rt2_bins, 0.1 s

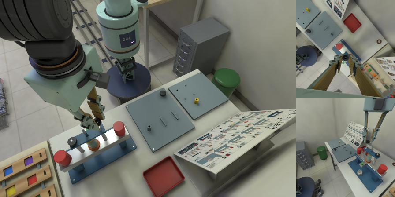R 843 -431 299, 0 1 -100, 64 -77 0, 26. Base. Camera 1126 -412 764, -48 28 -83, 50 86 0

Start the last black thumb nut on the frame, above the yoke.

0 128 128 123 128 128 129 229 128 128 128
